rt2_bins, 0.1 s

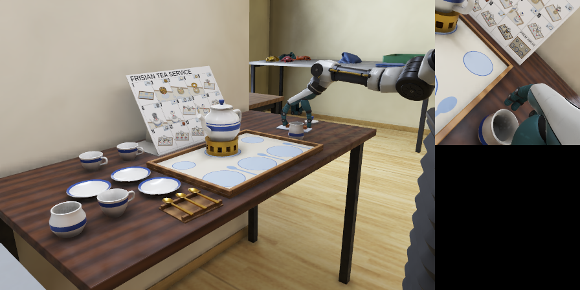R 519 -597 65, -1 1 -100, 99 -14 -1, 76, tips 15 1 125, 24 92 125, 6 92 125, -10 40 66, -22 39 59. Base. Camera 278 740 396, 37 -88 -30, -92 -39 -2

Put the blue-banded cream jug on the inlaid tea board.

0 128 128 128 128 128 128 53 128 128 128 128 128 128 128 128 128 128 128 128 128 128 128 128 128 128
